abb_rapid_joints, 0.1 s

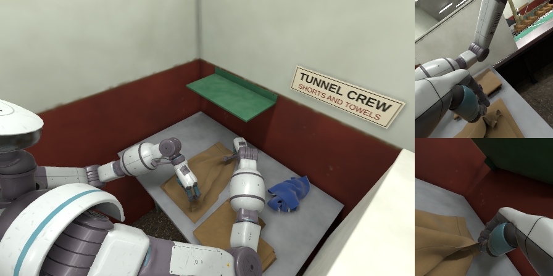R joints 53 46 -23 91 56 -44 -6, 848 -368 73, 32 12 -94, 88 33 34, 0, tips 23 50 154, 32 67 156, 6 62 155. L joints 62 6 -53 102 76 -82 -45, 478 -261 87, -12 -23 -96, 43 87 -26, 0, tips 17 -53 151, 31 -63 154, 5 -65 155. Torso joints 459. Base. Camera -3 -545 952, 69 29 -67, 39 -92 0
T_ROB_R: MoveAbsJ [53.2,46.5,-22.7,91.1,56.5,-44.4,-5.6], vmax, fine, tool0;
T_ROB_R: g_MoveTo 0.0;
T_ROB_R: Set_thumb [22.6,50.4,154.0];
T_ROB_R: Set_index [32.0,67.1,155.5];
T_ROB_R: Set_middle [5.8,62.4,155.1];
T_ROB_L: MoveAbsJ [62.4,6.1,-52.6,102.2,76.5,-82.0,-45.3], vmax, fine, tool0;
T_ROB_L: g_MoveTo 0.0;
T_ROB_L: Set_thumb [17.4,-53.0,150.6];
T_ROB_L: Set_index [31.3,-63.2,154.2];
T_ROB_L: Set_middle [5.3,-65.1,154.9];
Set_torso [458.8];
Set_base [0.0,0.0,0.0];

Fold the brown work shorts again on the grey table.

T_ROB_R: MoveAbsJ [53.7,46.3,-22.8,90.7,56.6,-44.6,-5.8], vmax, fine, tool0;
T_ROB_R: g_MoveTo 0.3;
T_ROB_R: Set_thumb [24.3,80.4,141.5];
T_ROB_R: Set_index [29.0,47.3,146.8];
T_ROB_R: Set_middle [6.3,52.5,150.2];
T_ROB_L: MoveAbsJ [62.0,6.6,-51.8,102.2,76.7,-81.2,-45.7], vmax, fine, tool0;
T_ROB_L: Set_thumb [17.4,-46.0,151.6];
T_ROB_L: Set_index [32.2,-68.1,155.2];
T_ROB_L: Set_middle [5.3,-70.1,154.9];
Set_base [-0.1,0.1,0.0];
